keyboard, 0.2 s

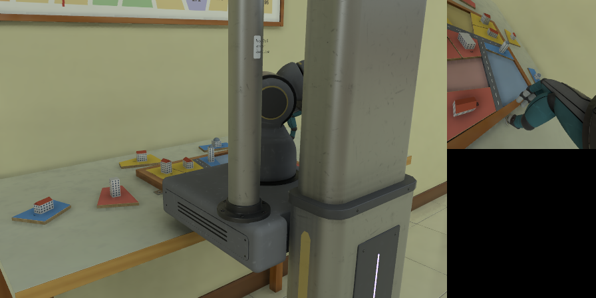R 184 303 1190, -1 100 0, -86 -1 50, 27, tips 13 19 105, 17 59 105, 4 59 105. Base. Camera 378, 0 27 96, 100 0 0

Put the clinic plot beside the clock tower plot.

> d42 f5 w8 e8
